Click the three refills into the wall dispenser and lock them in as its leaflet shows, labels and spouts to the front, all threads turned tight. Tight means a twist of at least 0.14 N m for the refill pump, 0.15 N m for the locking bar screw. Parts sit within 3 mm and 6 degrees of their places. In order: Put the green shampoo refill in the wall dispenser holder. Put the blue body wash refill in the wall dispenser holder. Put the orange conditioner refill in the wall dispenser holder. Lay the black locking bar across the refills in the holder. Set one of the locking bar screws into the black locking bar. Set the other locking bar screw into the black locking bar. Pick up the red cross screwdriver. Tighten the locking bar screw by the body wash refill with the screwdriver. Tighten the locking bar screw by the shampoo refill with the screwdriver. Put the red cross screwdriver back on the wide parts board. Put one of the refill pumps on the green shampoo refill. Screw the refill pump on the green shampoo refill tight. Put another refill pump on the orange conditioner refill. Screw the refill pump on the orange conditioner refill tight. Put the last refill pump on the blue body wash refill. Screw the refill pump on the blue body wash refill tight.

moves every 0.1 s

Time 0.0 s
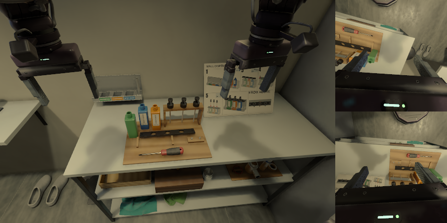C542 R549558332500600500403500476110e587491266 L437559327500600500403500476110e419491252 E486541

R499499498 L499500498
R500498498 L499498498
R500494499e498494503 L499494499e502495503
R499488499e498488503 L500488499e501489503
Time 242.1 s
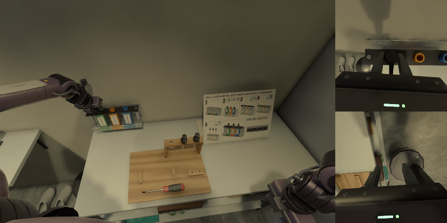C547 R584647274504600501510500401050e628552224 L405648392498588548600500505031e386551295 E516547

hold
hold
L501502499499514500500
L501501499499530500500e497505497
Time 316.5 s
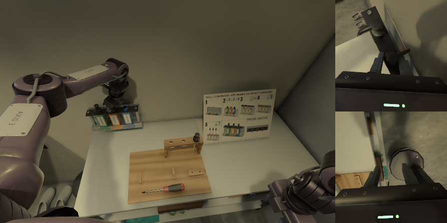C547 R584646273505600501510500401050e628552222 L422649393457588519540500592031e421561318 E516547

hold
hold
hold
hold
L499499499500517500500
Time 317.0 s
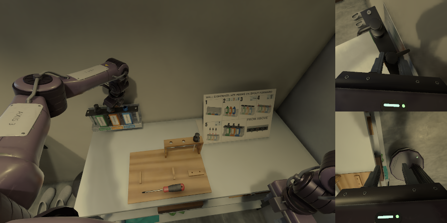C548 R583646273504600501510500401050e627552222 L421649393457588520543500590031e421561318 E516547

L500499499500535500500
L500500500500546500500
L500500499499553500500
L501500499499555500500
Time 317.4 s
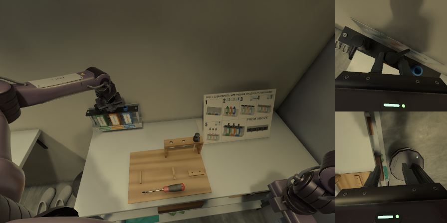C547 R584646273504600501510500401050e628552223 L422649394482588543592500538031e400557308 E516547

L501500499500555500500
L502500499500555500500e480494481
L502500498500555500500
L502500498500552500500
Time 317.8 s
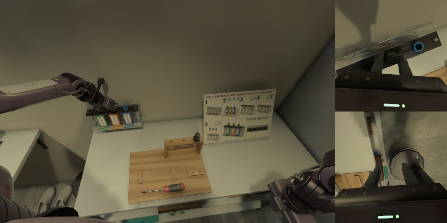C547 R584646274505600501510500401050e628552223 L423649394520588543591500458031e390554299 E516547

L502500497500547500500
L501500497500534501500
L501499498500520501500
L501499498500510500500
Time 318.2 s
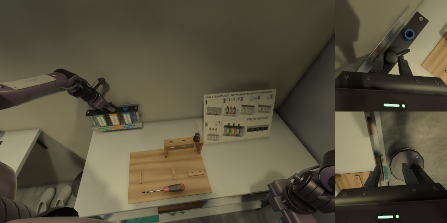C548 R584646273505600501510500401050e628552223 L423649393537588530563500423031e393554302 E516547

L501499498500504500515
hold
hold
hold
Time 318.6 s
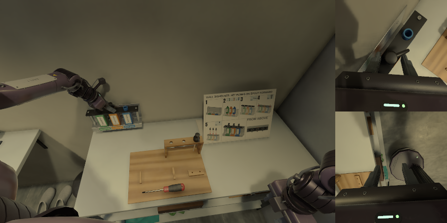C547 R584646273505600501510500401050e628552223 L424649393537588529562500421046e394554303 E516547

L499497498
L495487495
L491476491500499500500
L490471488500492500500
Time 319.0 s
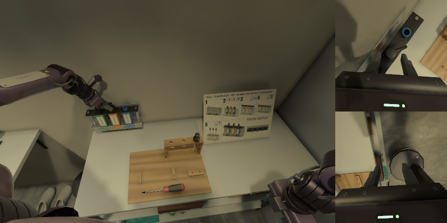C548 R584646273505600501510500401050e628552222 L421642391536588530564500423046e391552299 E516547

L492473487500482500500
L499481488500466500500e482495477
L506489490500453501500e490498487
L510495494500448501500e503498503
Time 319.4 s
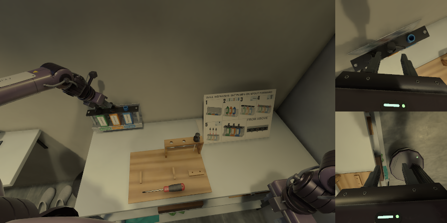C547 R584647274505600501510500401050e628552223 L421635387514588545595500470046e383550290 E516547

L512499498500447500500e515498519
L512500501500447500500e527502534
L511500502500447500500e540500542
L509501505500446500500
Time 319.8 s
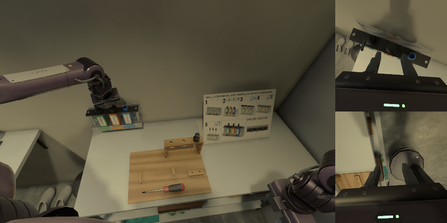C547 R584647274505600501510500401050e628552223 L425636388477588541588500548046e393550302 E516547

L507503507500446501500
L501512507500454501500
L494521508500466500500
L489524506500480500500
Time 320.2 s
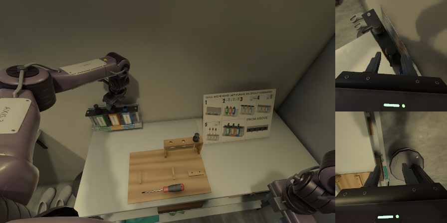C548 R583647273504600501510500401050e627552222 L425643392458588520544501590046e417555317 E516547

L488522503500491500481
L490515501
L494508500
L498503499501500500500
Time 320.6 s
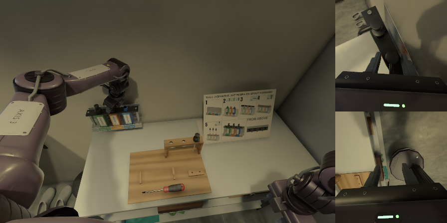C547 R584647273505600501510500401050e628552222 L422649393457588518540501592045e422559319 E516547

L500500499
L500499499
hold
hold
hold
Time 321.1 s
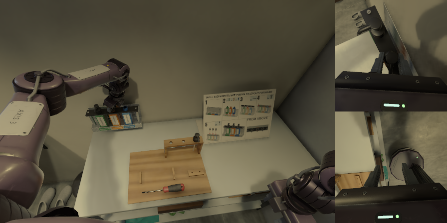C548 R583647273504600501510500401050e627552222 L422649393457588519540500592031e421559318 E516547

L499499499500518500500
L500500500500536500500
L500500500500547500500
L500500500499553500500e453487473
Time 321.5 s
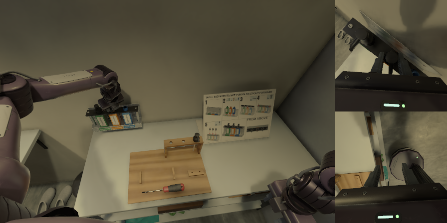C547 R584647273504600501510500401050e628552223 L422649394473588539583500556031e406556312 E516547

L501500499499556500500
L501500499500557500500
L502500499500557500500
L502500498500556500500e492497493
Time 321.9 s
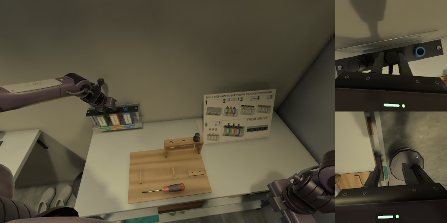C547 R584647274505600501510500401050e628552223 L423649394513588545597500474031e391553300 E516547

L502500498500553501500
L502500498500547501500
L501500498500534500500
L501499498501521500500
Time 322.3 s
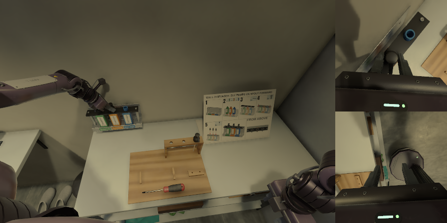C547 R584647273505600501510500401050e628552223 L423649393537588530564500423031e394552303 E516547

L501499498501510500500
L501499498500504501515
hold
L501499498500500500500
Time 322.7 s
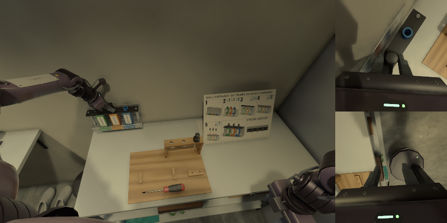C547 R584647273505600501510500401050e628552223 L423649393538588528558500419031e396552304 E516547

hold
hold
L500499499
L499497498
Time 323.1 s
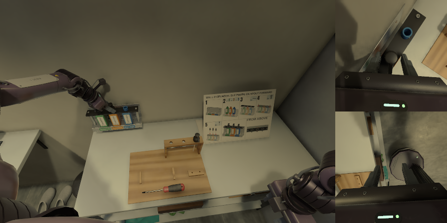C547 R584647273505600501510500401050e628552223 L423650393538588528559500419046e395552304 E516547

L495487495e496498495
L491476492500498500500e488498489
L490471489500492500500e483495482
L491472487500482500500e479494477
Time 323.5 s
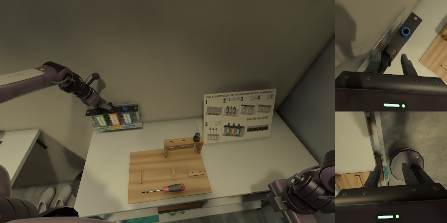C548 R584646273505600501510500401050e628551222 L420639390535588531566500425046e389549298 E516547

L498481488500466500500e479498475
L506490490500452500500e487501483
L511496493500448501500e499502498
L511498497500450501500e513496517
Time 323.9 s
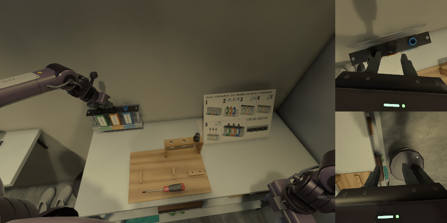C547 R584647274505600501510500401050e628552224 L422636387507588546599500485046e384550291 E516547

L512500500500450500500e525493532
L511499503500449500500
L509500504500447500500
L507502506500445500500
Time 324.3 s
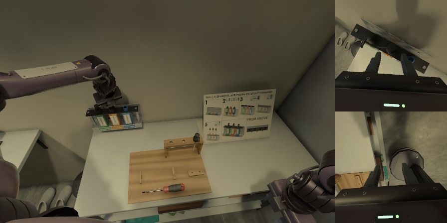C547 R584647273505600501510500401050e628552223 L426636388472588537580500560046e398549306 E516547

L503509507500451501500
L497520507500462501500
L490525506500475500500
L488523504500488500500
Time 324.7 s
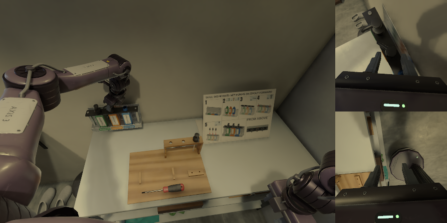C548 R583647273504600501510500401050e627552222 L424645392457588519541501591046e419555318 E516547

L489517502501496500481
L493510500
L497504500
hold
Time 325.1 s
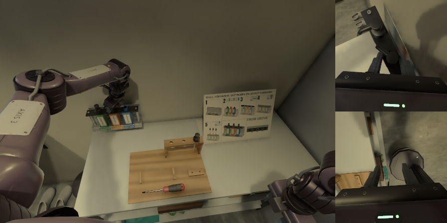C547 R584647273505600501510500401050e628552223 L422649393456588519540500592033e422559319 E516547

L500500499
hold
hold
hold
hold
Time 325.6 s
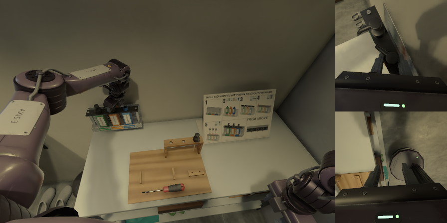C547 R584647273504600501510500401050e628552223 L422649393456588519540500592031e422559319 E516547

L499500499499517500500
L500500499499536500500e462485486
L500500500500547499500
L500500499499553500500
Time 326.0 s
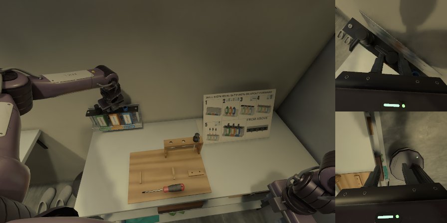C547 R584647273504600501510500401050e627552223 L422649394473588539583500556031e407554313 E516547

L501500499499556500500
L502500499499556500500
L502500499500556500500
L502500498500556500500
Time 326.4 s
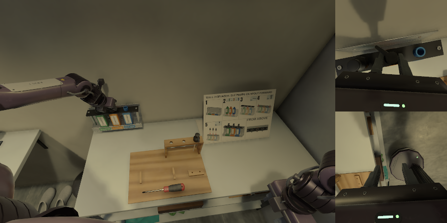C547 R584647274505600501510500401050e628552223 L423650394512588546597500474031e392552301 E516547

L502500498500553501500
L502500498500547501500e510507511
L502500498500534500500
L501500498501520500500
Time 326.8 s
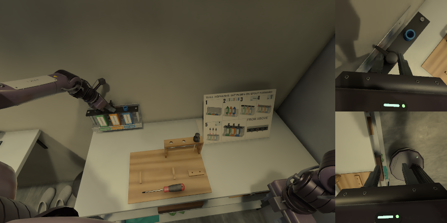C547 R584647273505600501510500401050e628552223 L423649393536588530564500423031e394553302 E516547

L501500498500510500500
L501500498500504501515
hold
hold
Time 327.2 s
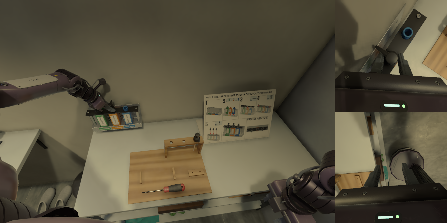C547 R584647273505600501510500401050e628552223 L423649393538588528559500419031e395553304 E516547

hold
hold
hold
L500498499500497500500
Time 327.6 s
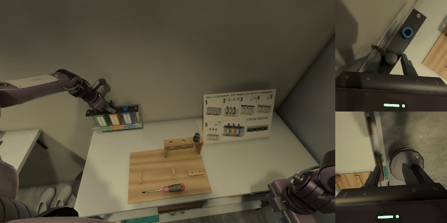C547 R584647273505600501510500401050e628552223 L423650393537588528559500420046e395553304 E516547

L500498499500482500500
L499499499500466500500
L498499499500454500500
L498498499500447500500
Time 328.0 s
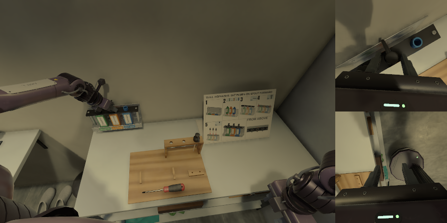C547 R584646273505600501510500401050e628552223 L423650393517589543593500464046e390554299 E516547

L499499500501444500500e510500511
L500499500501444501500
L499498500500444501500
L498499499500444500500
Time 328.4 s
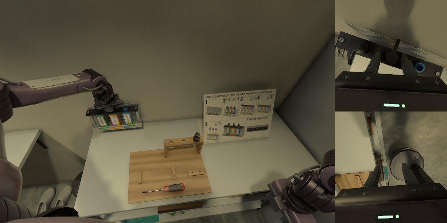C547 R584646274505600501510500401050e628552223 L422649394478588542589500546046e398555306 E516547

L498499498500447500500
L499499497500452501500
L499499496500465501500
L500499496500479500481
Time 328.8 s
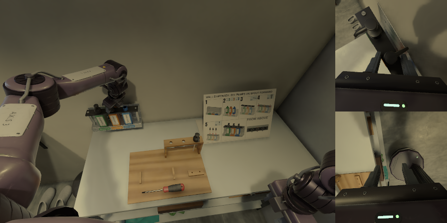C548 R583646273504600501510500401050e627552222 L421649393458588521545500589046e417560317 E516547

L499499497500490500500
L499498498499496500500
L498499498
hold
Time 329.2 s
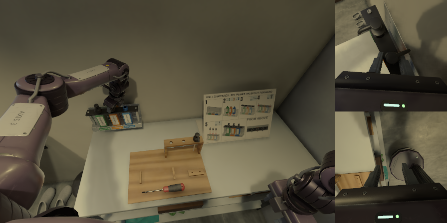C547 R584646273505600501510500401050e628552222 L422649393457588518539501592031e422561318 E516547

hold
hold
hold
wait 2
L499499499500517500500
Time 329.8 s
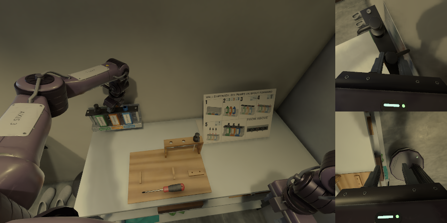C548 R583646273504600501510500401050e627552222 L421649393457588519543501590031e422561318 E516547

L500499500500536500500
L500500500500547500500e452486477
L500500500500552500500
L501500500500555500500
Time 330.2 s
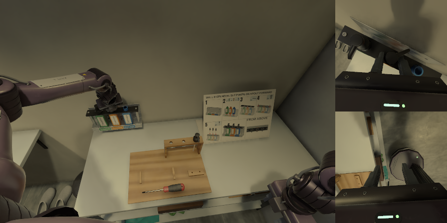C547 R584647273504600501510500401050e628552223 L422650394481588543592501539031e401556309 E516547

L502500499500556500500
L502500499500555500500
L502500498499555500500
L502500498500552500500e502495503
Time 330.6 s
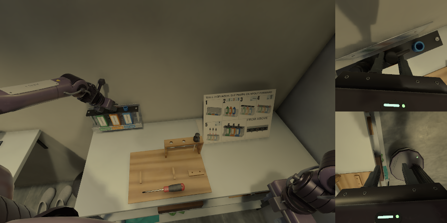C547 R584647274505600501510500401050e628552223 L423650394520588543591500458031e390554299 E516547

L502500498500547500500
L502500498500534500500
L501499498500520500500
L501499498500510500500
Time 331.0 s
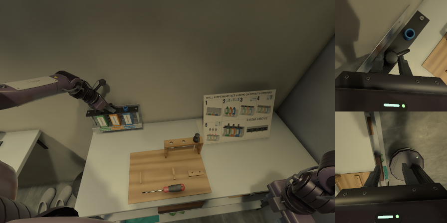C547 R584647273504600501510500401050e628552223 L423651393536588530563500423031e394554303 E516547

L501499498500504500515
hold
hold
hold
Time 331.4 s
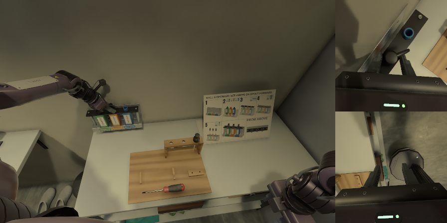C547 R584647273505600501510500401050e628552223 L423651393537588529562500422046e395554303 E516547

L501499499
hold
L499497498
L495487494
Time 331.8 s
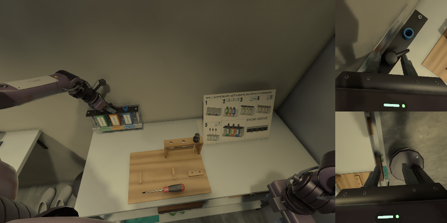C547 R584647273505600501510500401050e628552223 L423650393537588529562500421046e394553303 E516547

L491476491500499500500
L490471488500492500500
L492472487500482500500
L499481488500466500500
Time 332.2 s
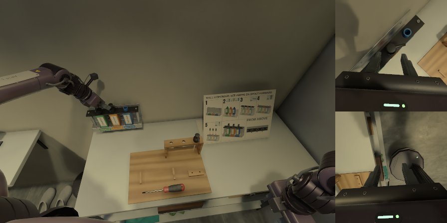C547 R584647273505600501510500401050e628552223 L419638389530588537577500436046e386550294 E516547

L506490490500453500500
L510496494500448500500
L512498498500447500500
L512499501500447500500
